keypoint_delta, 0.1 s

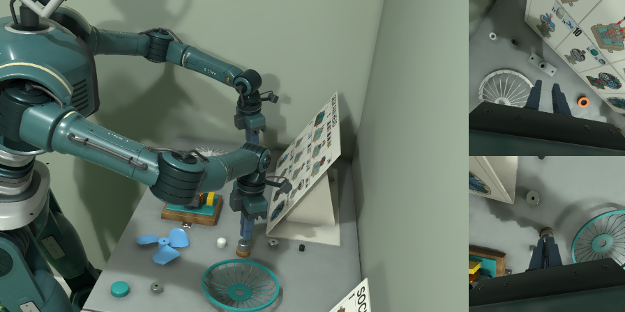R 93 822 1173, 0 100 0, 34 0 -94, 7. L 115 771 1536, 16 98 7, 38 0 -93, 22. Base. Camera 882, 4 46 89, 100 -8 0

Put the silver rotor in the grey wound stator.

R500490500502500493498500507 B500500500
